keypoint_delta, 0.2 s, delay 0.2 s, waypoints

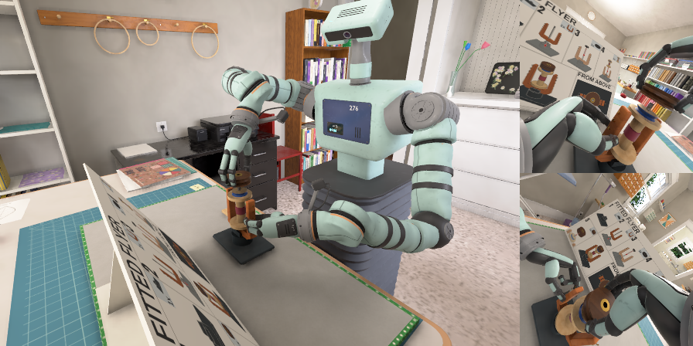R -53 228 554, -1 100 2, -48 1 -88, 49, tips 13 8 105, 17 70 105, 3 70 105. L -25 317 517, -58 26 77, 80 0 60, 4, tips 11 -28 104, 15 -53 105, 5 -36 59. Base. Camera 426, -1 37 93, 100 3 0

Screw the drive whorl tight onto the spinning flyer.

R499501499493500489506499514t501522497i500487498m501492499 L499501499499501499506501504t509463477i505538476m500500495 B501501500
